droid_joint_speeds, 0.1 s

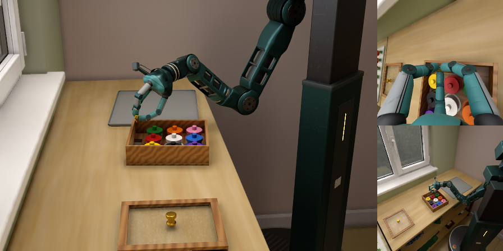R joints -66 22 111 31 -53 145, 250 554 125, 14 70 -70, 18 -71 -68, 8, tips 0 -11 149, 9 5 148, -14 8 150. Torso joints 616. Base. Camera -879 1620 710, 61 -70 -37, -76 -65 0

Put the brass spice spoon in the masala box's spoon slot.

[-0.13, 0.00, -0.10, 0.05, 0.21, -0.10, 1.00, 0.000, 0.000, 0.000, 0.000, 0.000, 0.000, 0.000, 0.000, 0.000, 0.000, 0.000, 0.000, 0.00]
